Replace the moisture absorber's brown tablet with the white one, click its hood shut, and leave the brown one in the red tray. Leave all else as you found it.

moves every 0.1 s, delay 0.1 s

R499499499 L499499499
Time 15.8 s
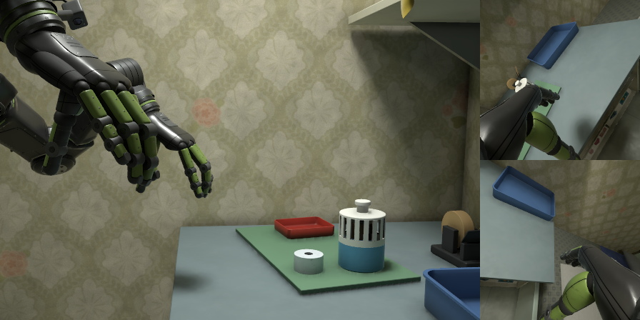C508 R463519374499600500594501466096t515488623i521606624m504606625r487607622l472604602e416470308 L468544465499600500406499534096t515512623i521394624m504394625r487393622l472396602e397532518

B501500503
B505502512
B510504525
B515505537
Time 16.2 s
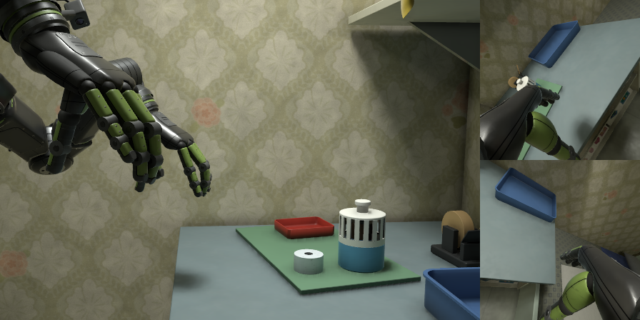C508 R464519377500600500595500469096t515488623i521606624m504606625r487607622l472604602e418470309 L467544467499600500405499532096t515512623i521394624m504394625r487393622l472396602e396532518

B520507547
B524509556
B526510564
B528511570
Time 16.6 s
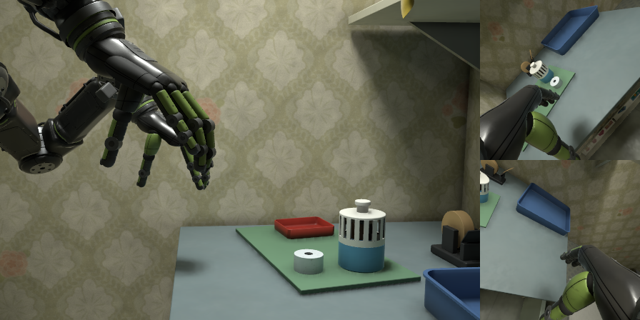C508 R477519394499600500599501483096t515488623i521606624m504606625r487607622l472604602e439470319 L466544484499600500401499517096t515512623i521394624m504394625r487393622l472396602e388532522

B530512574
B531512576
B530512576
B529512574
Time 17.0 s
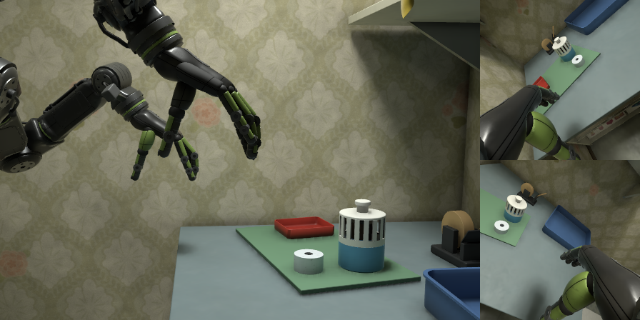C508 R489519421499600500600501506096t515488623i521606624m504606625r487607622l472604602e469470339 L459544507499600499400499494096t515512623i521394624m504394625r487393622l472396602e374532527

L498498499 B528511569
B526510562
B522508555
B518506545
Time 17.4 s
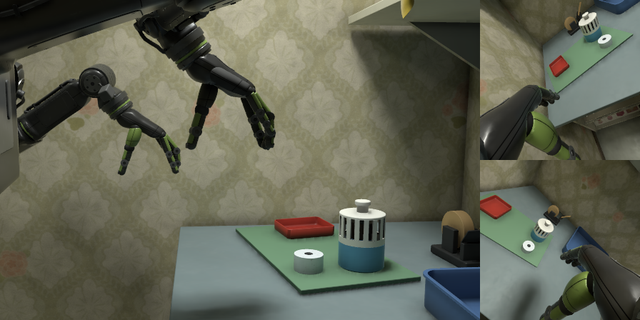C508 R495519449499600500597501526096t515488623i521606624m504606625r487607622l472604602e492470365 L447544526499600499403499474096t515512623i521394624m504394625r487393622l472396602e360533528

B514505534
B509503522
B504501510
hold
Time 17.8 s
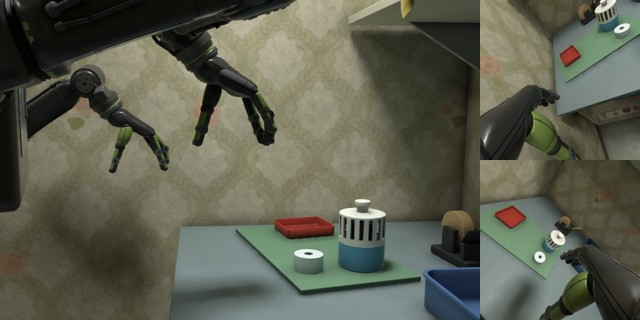C508 R495519461499600500594501535096t515488623i521606624m504606625r487607622l472604602e502470379 L441544533499600499406499465096t515512623i521394624m504394625r487393622l472396602e352533527

hold
B500500500
Ri501500500r500495501
Rm501500500r500472499l501485506
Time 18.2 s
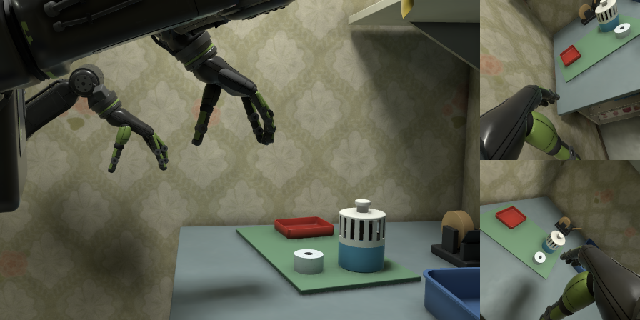C508 R495519460499600500594501535096t515488623i521606624m504606625r487607622l472604602e503470380 L441544533499600499406499465096t515512623i521394624m504394625r487393622l472396602e352532527

Ri502500500m502500500r501440477l505454502
Rr502441452l507437478
Rr505466447l506452454
Rr503492467l504481457
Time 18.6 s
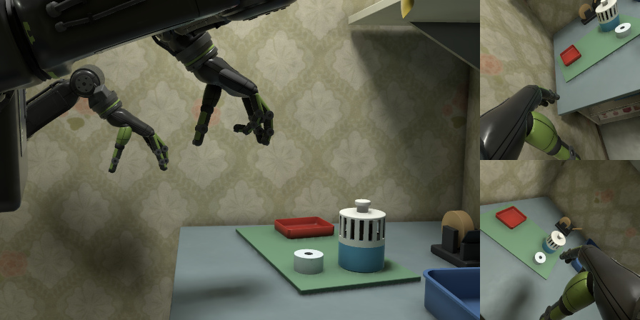C508 R495519461499600500594501535096t515488623i523605624m506606625r490542588l476547595e503470380 L441544533499600499406499465096t515512623i521394624m504394625r487393622l472396602e352532527

Rr500499492
Rr500500498l501500496
Rr499500498l501500498
Li501500500r500505501
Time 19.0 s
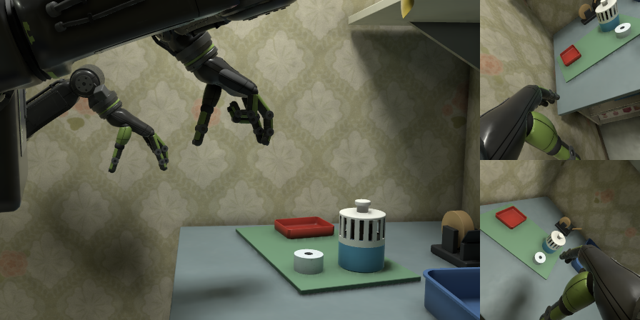C508 R495519461499600500594501535096t515488623i523606624m506606625r490540568l479538562e503470380 L441544533499600499406499465096t515512623i521394624m504394625r487393622l472396602e352532527

Lm501500500r500528499l501515506
Li502500500m502500500r501560478l505546502
Lr502559452l507563478
Lr504535447l506548454
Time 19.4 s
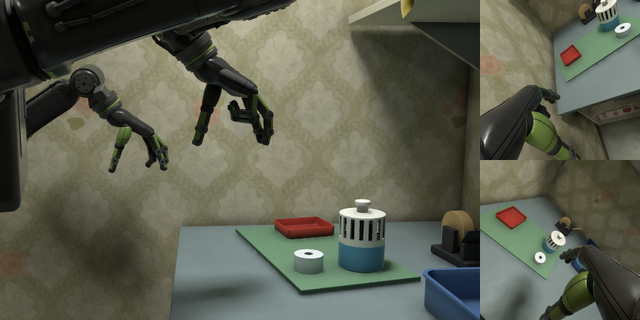C508 R495519461499600500594501535096t515488623i523606624m506606625r490540566l479539560e503470380 L441544533499600499406499465096t515512623i523395624m505394625r486440612l474428609e352532527

Ll504520457
Lr500500488l500501478
Lr500500497l501500496
R502500500t500509501i501488501m500491500 L503499498499499499500l501500498
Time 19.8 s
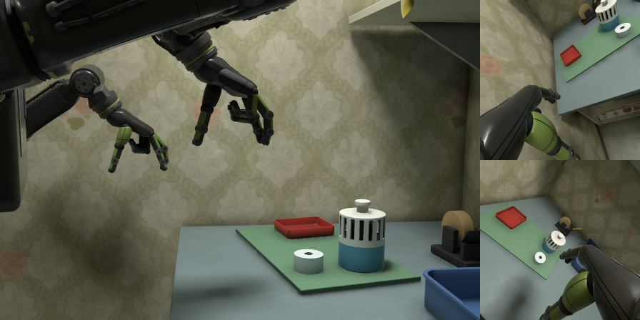C508 R495519461499600500594501535096t515488623i523606624m506606625r490540566l479539560e503470380 L441544533499600499406499465096t515512623i523394624m506394625r490460567l478462562e352532527

R509501502500499500500t500512501i501485501m500488500 L512501495497498497500l501500498
R516503505500498500500t500513501i500487500m500488500 L523503491494496495500l500500499
R523505507500498500500t500512500i500489500m500488500 L534504488492494493500l500499499
R529507509500497500500t500513500i500489500m500488500 L541504485490493491500
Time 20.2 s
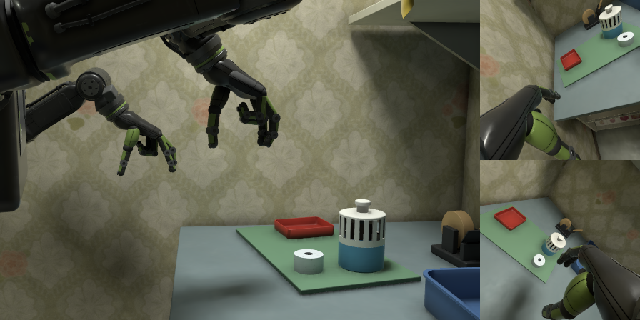C508 R500520463499600500593501537077t515501624i524590625m506594625r490540566l479539560e503471380 L448545530505600493408501461096t515512623i523394624m506394625r490460566l479462561e355531529

R534508511500496499500t500511500i500494500m500488500 L545505483488492490500
R536508512501496499500t500505500i500496500m500495500 L548506482487492489500e527499512
R537509513501496500500t500501500m500499500 L549507483487491489500e532512506
R538509513500496500500t500508499i500494499m500497499r500501498l500500498 L549507483487491489500e537528497
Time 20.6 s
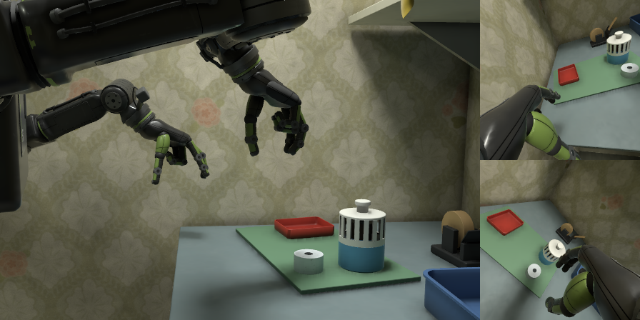C508 R516524468499600500591501542055t515512624i524582625m506582625r490540566l479539560e504476380 L469549523520595477414505449096t515512623i523394624m506394625r490460566l479461560e365528536

R538509513500496499500t500501500i500499500m500498500r500501500l500500499 L549507481487491488500
R538509513501496499500t500510499i499495500m500493499r500500498l500501498 L549507481488491488500
R539508513501496499500t500497500i500502500m501500500r500500501l500500501 L549507481488491489500
R539508513501496499500i500502500 L549507480487491489500
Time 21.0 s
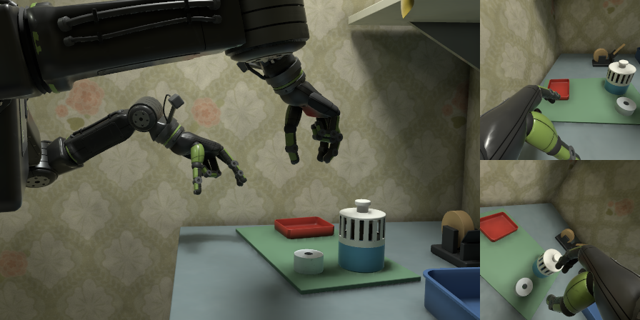C508 R533529474499600499588501548045t515518624i523577625m506578625r490540565l479539559e505481384 L491552515538585463423508437096t515512623i523394624m506394625r490460566l479461560e382542532

R538508513501495499500 L549508480487491489500
R536510513500495499500 L548508481487491489500
R533513513500496499500 L547508482487491489500
R527517510501497499500 L541508484487490489500
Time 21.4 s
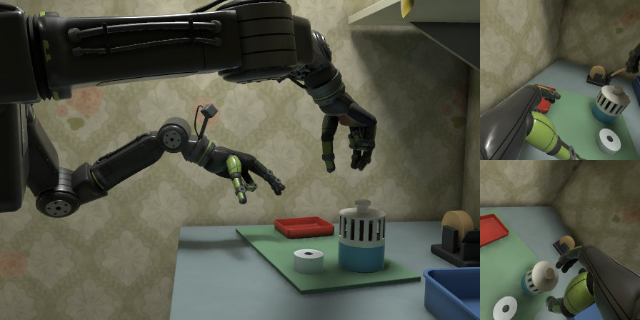C508 R550534480499600499584501554052t515513624i524580625m507580625r490540566l478539560e503487393 L513555507555569454433505426096t515512623i523394624m506394625r490460566l479461560e399556519

R517520506 L527506488488490489500
R509521503 L521506490489492490500
R503518501 L528511486493494493500
R500512500 L536516482497497497500
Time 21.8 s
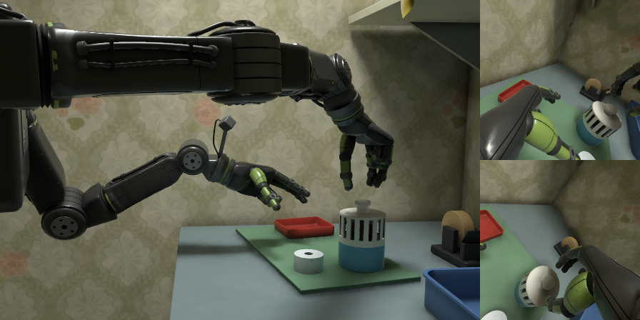C508 R557543483500600500583500555052t515513624i524580625m507580625r490540566l478539560e499493402 L527558501570552451443500418096t515512623i523394624m506394625r490460566l479461560e407564504

R499505499 L537520481499499499500
R499501499 L531520483e523496489
L521518486e515494499
L512513491e510495502
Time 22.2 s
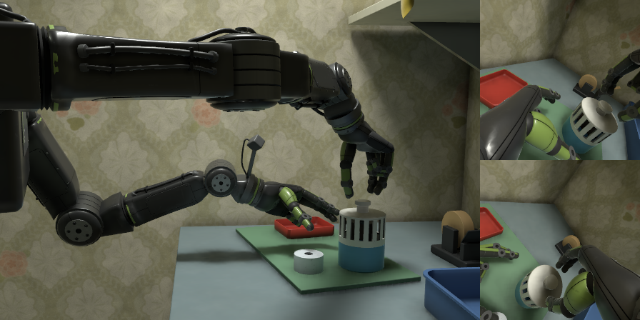C508 R558546483500600500583500555052t515513624i524580625m507580625r490540566l478539560e499495402 L542567494572550451444500417096t515512623i523394624m506394625r490460566l479461560e418564495

L505506495e505498501
hold
hold
hold
hold
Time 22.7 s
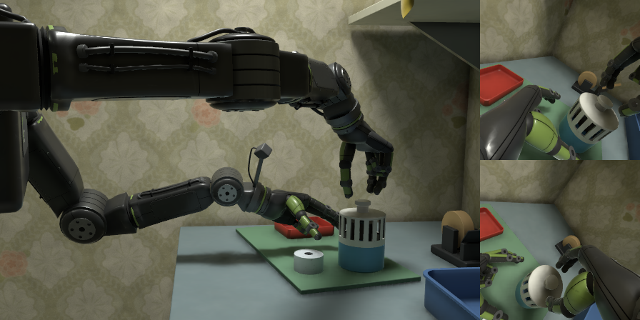C508 R558545483500600500583500555052t515513624i524580625m507580625r490540566l478539560e499495402 L544570492572550451444500417096t515512623i523394624m506394625r490460566l479461560e421563496

R498498498
R498498497 L499498499
hold
R499498498 L499498499
hold
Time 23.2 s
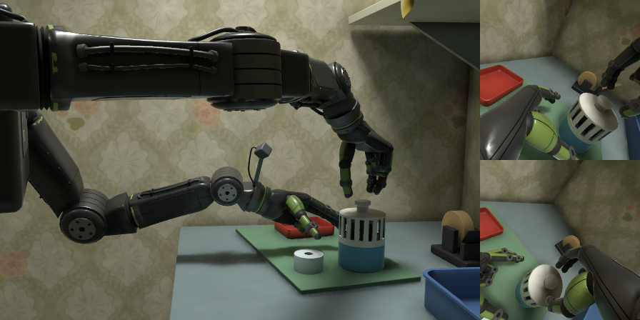C508 R557545483500600500583500555052t515513624i524580625m507580625r490540566l478539560e499495401 L544569492572550451444500417096t515512623i523394624m506394625r490460566l479461560e421563496

hold
R499502499t500505500i500495500m500496500 L504502496
R499506500 L509507492e509496498
R499509501t500505500i500495500m500496500 L513510488e512494499
R499510500t500500501i500500501m500501500 L516512488
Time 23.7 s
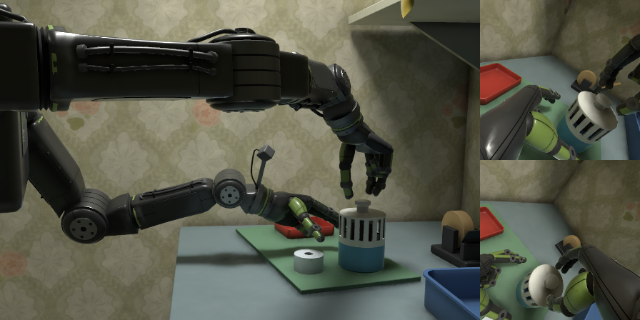C508 R557547483500600500583500555046t515516624i524577625m507577625r490540566l478539560e499496402 L546571491572550451444500417096t515512623i523394624m506394625r490460566l479461560e422563495

R499510500t500508500i500497500m499497500r500500499l501500499 L517511487
R499508499t500503500i500498500r500499500 L516509486
R499506499500499500500t501510498i500493498m500495499r500500499 L513506489
R499505498t500499500i500499500m500499501r500500501 L509504492
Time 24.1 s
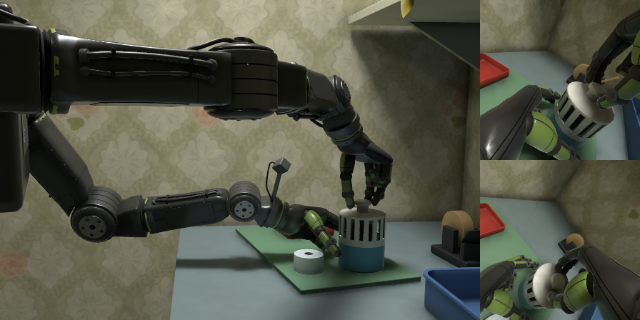C508 R557551484500600500583500555038t515522624i524574626m506575625r490540566l479539559e498498403 L553576485572550451444500417096t515512623i523394624m506394625r490460566l479461560e429561491

Rl500500501 L504501496
Rm500501501 L501499498500500500500
Ri500501500
Rt500499500
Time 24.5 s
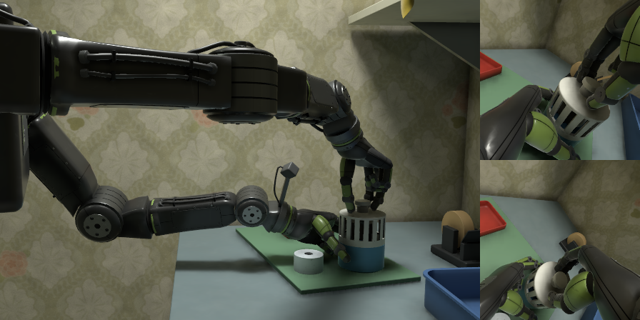C508 R557553484500600500583500556037t515521624i524573625m506574626r490540567l479539560e498499403 L556578483572550451444500417096t515512623i523394624m506394625r490460566l479461560e431560488

Rt500505500i500495500m500494500 Lt500495501i501507501m500505500
Ri500495500 Li501508501
Ri500495500m500494500 Li500507501m500505500
Rt500504500i500495500m500494500 Lt500493500i500501500m500505500
Rt500504500i500495500m500494500 Li500499500m500505500
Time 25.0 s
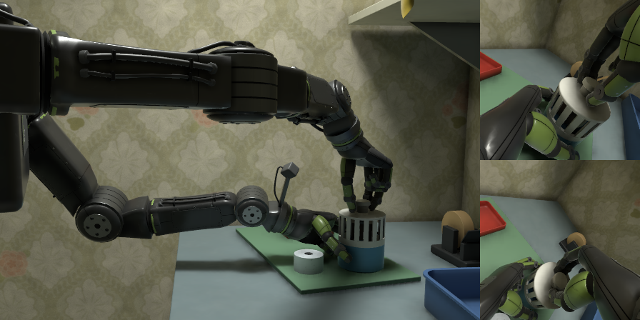C508 R558553484500600500583500556027t515526624i524568625m506567626r490540567l479539560e498499403 L556578483572550451444500417092t515507624i524402625m506399625r490460566l479461560e431560488

Rt500504500i500495500m500494500 Lt500494500m500505500
Rt500504500i500495500m500499499 Lt500494500m500505500
Rt500499500i500497500 Lt500492501i500504501m500503500
Rt501512497i499495498m500493497r500500498l500500499 Lt501479501i499510502m500509500r500499498l500500498
Rt502523492i498489496m499486495r500500497l501500497 Lt501467499i499516502m500515500r500500497
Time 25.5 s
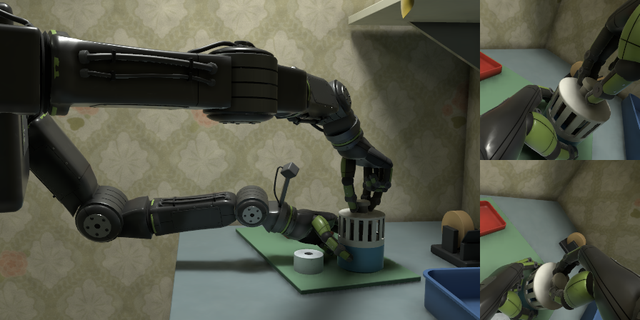C508 R558553484500600500583500556021t515528625i524563626m506564626r490540567l479539560e498499403 L556578483572550451444500417084t515501624i524401625m506403625r490460566l479461560e431560488

Rt502524491 Lt502463497i499517501m500518499r500500497l501500497
Rt501521493r500500497l501501497 Li499517501m500519499r500500497
Rt502521493i498490497r500500497l501500497 Lr500500497l501499497
R499495498t502524491i498489496m500486494 L499500500r500500497
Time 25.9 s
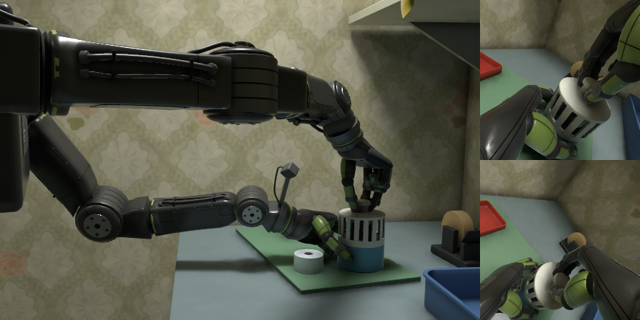C508 R558553484500600500583500556016t516531624i524561625m505562625r490540563l479539557e498499403 L556578483572550451444500417080t515499625i524404626m506404625r490460563l479461557e431560488

R499493498r500500497l500500498 L499501500r500500497l500500498
R499491499l500500498 L499503499r500499497l500500498
R499490499t502527489i498487495m500485493r500501497l500500498 L499505499
R498490499t502528488m500484493r500501497l500501498 Lt500464497r500499498l500499498
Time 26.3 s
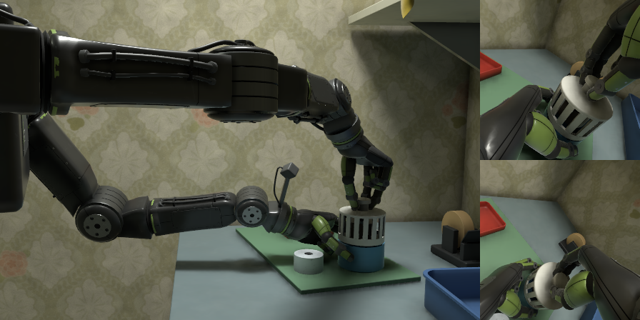C508 R558551484500600500583500556015t516531624i523561625m505562625r490540560l479539554e498498403 L556578484572550451444500417080t517499625i524404626m506404625r490460559l479460554e431560488

R499488499i498487495
R499482499r500501498l500501499
R499477498l500501499 Lt499464497r499499499l500499499
R500476498 L499502499
